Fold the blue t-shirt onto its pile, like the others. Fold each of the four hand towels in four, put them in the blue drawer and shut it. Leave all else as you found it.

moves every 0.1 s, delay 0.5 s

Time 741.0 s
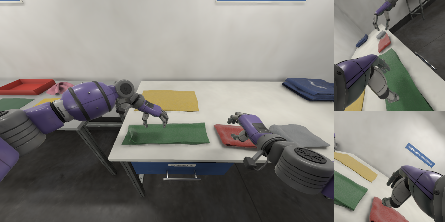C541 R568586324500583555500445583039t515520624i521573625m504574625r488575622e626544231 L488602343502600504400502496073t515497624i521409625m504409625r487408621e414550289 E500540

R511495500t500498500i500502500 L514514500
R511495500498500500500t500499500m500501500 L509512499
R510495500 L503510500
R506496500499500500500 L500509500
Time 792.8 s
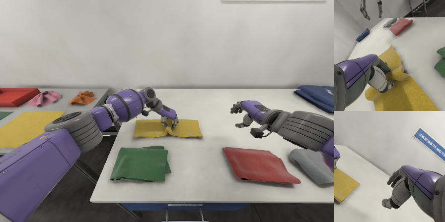C540 R574582335500591542500458591046t514517624i521577626m504578626r487578621e624550235 L504618356502600500400502500010t516463622i523437624m506438624r490458557e443558297 E500540

Lm500508497
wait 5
L499494499
L500487499
L500482500i499509498m499509497
L500480499
L500480499
L501481500t502483494i499510497
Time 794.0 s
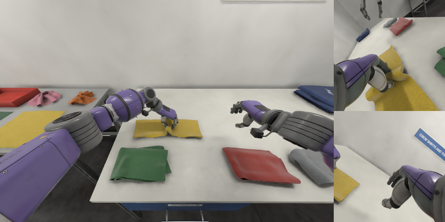C540 R574582335500591542500458591046t514517624i521577626m504578626r487578621e624550235 L504618356502600500400502500008t516462622i523438624m507438624r490457556e442558297 E500540

L501481500m500509496
L501480499t502482493
L504478498i498511496m499510496
L508476498m499510496e500486503
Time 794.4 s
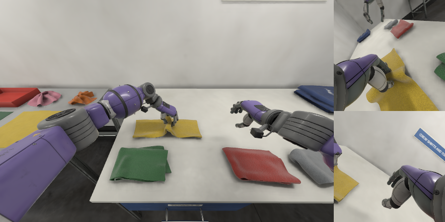C541 R574582335500591542500458591046t514517624i521577626m504578626r487578621e624550235 L504610355502600500400502500008t516462623i523439625m506439624r490457556e439554297 E500540

L511473497e501484504
L511474497e502486503
L510474497e503488502
L510473497e504486502
